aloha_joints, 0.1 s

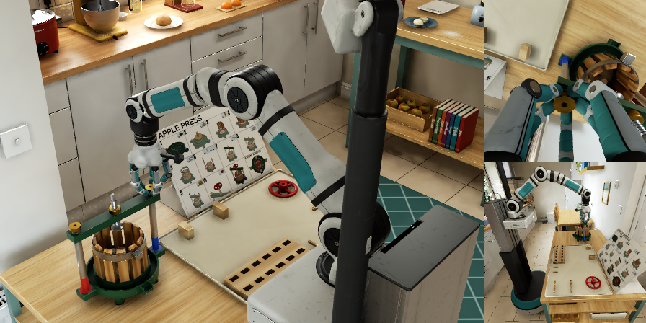R joints -3 44 74 0 62 -54, 712 32 266, 0 0 -100, 54 84 0, 23, tips 0 -19 146, 17 -6 147, 11 15 147, -10 18 147, -20 -5 147. Torso joints 864. Base. Camera -502 912 1251, 60 -61 -52, -72 -70 0
[-0.047, 0.776, 1.286, 0.000, 1.078, -0.951, 0.15, 0.000, -0.019, 0.146, 0.017, -0.006, 0.147, 0.011, 0.015, 0.147, -0.010, 0.018, 0.147, -0.020, -0.005, 0.147, 0.864, 0.000, 0.000, 0.000]

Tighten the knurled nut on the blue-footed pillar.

[-0.044, 0.777, 1.285, 0.000, 1.079, -0.483, 0.05, 0.000, -0.012, 0.143, 0.004, -0.001, 0.140, 0.003, 0.005, 0.140, -0.003, 0.004, 0.140, -0.007, -0.002, 0.140, 0.864, 0.000, 0.000, 0.000]
